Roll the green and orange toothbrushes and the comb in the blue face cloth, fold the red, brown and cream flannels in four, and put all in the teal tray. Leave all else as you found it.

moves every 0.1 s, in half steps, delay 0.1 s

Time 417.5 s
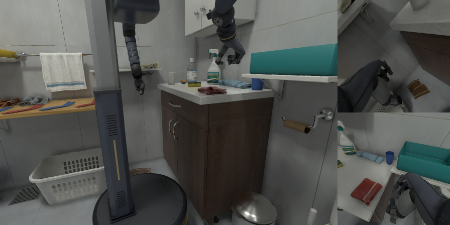C515 R562502434484587547595500533016t517525607i517568608m507544574r490540566l478539559e539416337 L448552568500600500501500400025t517481607i517425608m506456574r490460566l479461559e430438580

hold
L499500502
R500506500 L499506502
R500512500e500512500 L500512500e500512500
R500518500e498520499 L501518498e497520500
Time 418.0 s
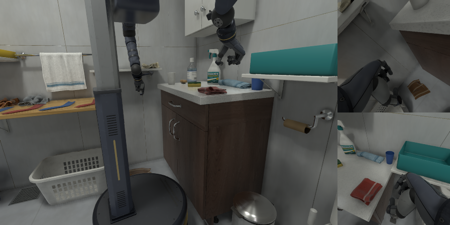C515 R562504434484587547595500533016t517525607i517568608m507544574r490540566l478539559e539418337 L448554568500600500501500400025t517481607i517425608m506456574r490460566l479461559e430439580

R500524500e498526499 L500524500e497526500
R500530500e498530499 L500530500e500532500
R500538500e500536500 L500538500e502538501
R500544500e500542500 L500542500e500542500
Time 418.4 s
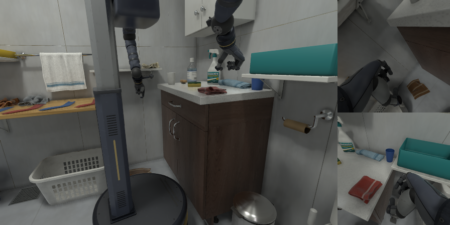C515 R562512434484587547595500533016t517525607i517568608m507544574r490540566l478539559e539425337 L448562568500600500501500400025t517481607i517425608m506456574r490460566l479461559e430446580

R500548500e502544501 L500548500e501546498
R498550499e502546501 L500550500e502548497
R500546500e502544501 L500546500e501546498
R500544500e500542500 L500542500e500542500
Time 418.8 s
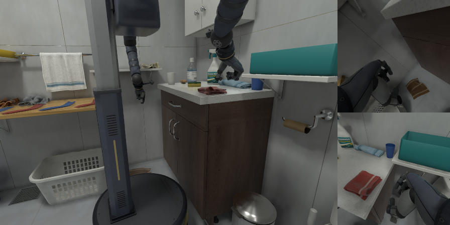C515 R561522434484587547595500533016t517525607i517568608m507544574r490540566l478539559e539435338 L448571568500600500501500400025t517481607i517425608m506456574r490460566l479461559e430456580

R502540501e500540500 L500540500e500540500
R500536500e498538499 L500538500e500538500
R501536498e498538499 L500538500e500538500
R498538499e500536500 L500536500e499538502
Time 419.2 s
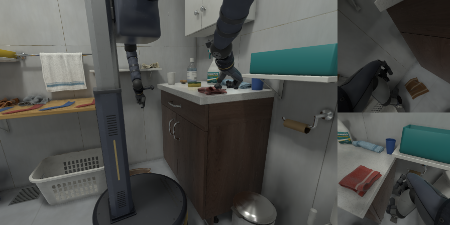C515 R562531434484587547595500533016t517525607i517568608m507544574r490540566l478539559e539443338 L448581568500600500501500400025t517481607i517425608m506456574r490460566l479461559e430465580

R498540499e500540500 L500538500e499540502
R502542501e500542500 L500542500e500542500
R500542500e500540500 L500542500e500540500
R500538500e500538500 L500538500e500538500
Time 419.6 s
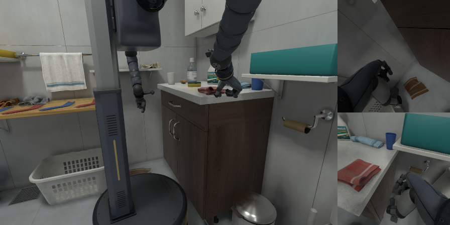C515 R562539434484587547595500533016t517525607i517568608m507544574r490540566l478539559e539452338 L448589568500600500501500400025t517481607i517425608m506456574r490460566l479461559e430474580

R500536500e498538499 L500538500e500538500
R500538500e498538499 L500538500e500538500
R500538500e500538500 L500538500e500538500
R500538500e500538500 L500538500e500538500
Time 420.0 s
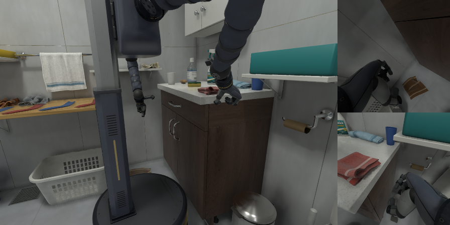C515 R562548434484587547595500533016t517525607i517568608m507544574r490540566l478539559e539461338 L448598568500600500501500400025t517481607i517425608m506456574r490460566l479461559e430483580

R500538500e500538500 L500538500e500538500
R500538500e500538500 L500538500e500538500
R500540500e500538500 L500538500e500538500
R500536500e500536500 L500536500e499536502
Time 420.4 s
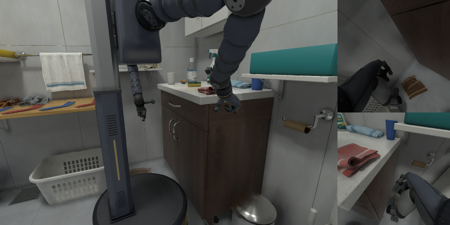C515 R562556434484587547595500533016t517525607i517568608m507544574r490540566l478539559e539470338 L448606568500600500501500400025t517481607i517425608m506456574r490460566l479461559e430491580

R500538500e500538500 L500538500e500538500
R500536500e498536499 L500536500e500536500
R500536500e500536500 L500536500e500536500
R498536499e500536500 L500536500e500536500
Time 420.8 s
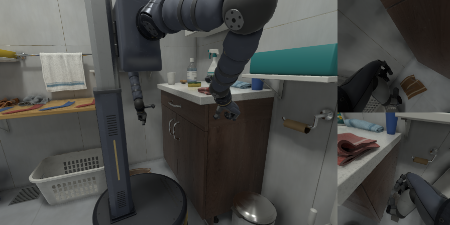C515 R562564434484587547595500533016t517525607i517568608m507544574r490540566l478539559e539478338 L448614568500600500501500400025t517481607i517425608m506456574r490460566l479461559e430499580

R500538500e500536500 L500538500e500538500
R500536500e500536500 L500536500e500538500
R500536500e500536500 L500536500e499536502
R500538500e500538500 L500538500e500538500
